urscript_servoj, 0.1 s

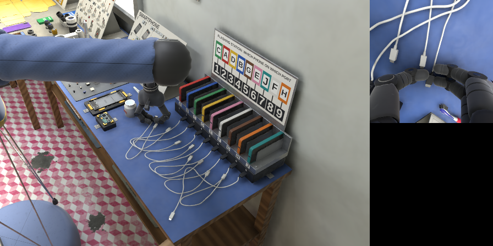R joints 91 40 -116 109 -64 -8 26, 687 -208 2, 2 3 -100, -65 76 1, 9, tips 0 -17 159, 15 14 160, -15 15 161. Torso joints 716. Base. Camera 107 -1206 1001, 45 60 -66, 81 -59 1
servoj([1.5867, 0.6980, -2.0252, 1.8993, -1.1121, -0.1416, 0.4595])
rq_move(241)
set_thumb([0.000, -0.017, 0.159])
set_index([0.015, 0.014, 0.160])
set_middle([-0.015, 0.015, 0.161])
set_torso([0.716])
set_base([0.000, 0.000, 0.0000])

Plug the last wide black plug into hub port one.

servoj([1.5851, 0.6982, -2.0260, 1.8987, -1.1103, -0.1436, 0.4588])
rq_move(238)
set_thumb([0.000, -0.019, 0.158])
set_index([0.015, 0.009, 0.160])
set_middle([-0.015, 0.016, 0.159])
set_base([0.000, 0.000, 0.0004])
